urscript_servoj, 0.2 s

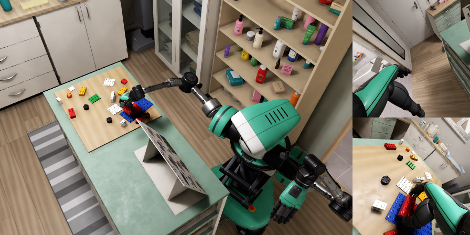R joints 77 109 -40 92 67 -98 72, 371 -673 74, -2 2 -100, -1 -100 -2, 57, tips 15 10 125, 23 83 126, 6 83 125, -10 42 56, -22 41 51. L joints 156 61 -70 103 99 -115 44, 425 279 280, 1 0 -100, -100 0 -1, 96, tips 15 12 123, 21 -106 124, 4 -106 125, -13 -107 122, -28 -104 102. Torso joints 74. Base. Camera 1065 276 1412, -48 -41 -78, -66 75 1
servoj([1.3389, 1.9048, -0.7032, 1.6039, 1.1672, -1.7086, 1.2609]) # right
rq_move(102) # right
set_thumb([0.015, 0.010, 0.125]) # right
set_index([0.023, 0.083, 0.126]) # right
set_middle([0.006, 0.083, 0.125]) # right
set_ring([-0.010, 0.042, 0.056]) # right
set_little([-0.022, 0.041, 0.051]) # right
servoj([2.7271, 1.0602, -1.2295, 1.8022, 1.7309, -2.0032, 0.7731]) # left
rq_move(0) # left
set_thumb([0.015, 0.012, 0.123]) # left
set_index([0.021, -0.106, 0.124]) # left
set_middle([0.004, -0.106, 0.125]) # left
set_ring([-0.013, -0.107, 0.122]) # left
set_little([-0.028, -0.104, 0.102]) # left
set_torso([0.074])
set_base([0.000, 0.000, 0.0000])

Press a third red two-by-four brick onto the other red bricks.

servoj([1.3698, 1.9254, -0.7614, 1.6214, 1.1932, -1.6399, 1.2700]) # right
rq_move(142) # right
set_thumb([0.017, 0.044, 0.118]) # right
set_index([0.022, 0.065, 0.124]) # right
set_middle([0.005, 0.064, 0.121]) # right
set_ring([-0.011, 0.042, 0.056]) # right
set_little([-0.021, 0.041, 0.052]) # right
set_base([0.000, 0.000, 0.0004])
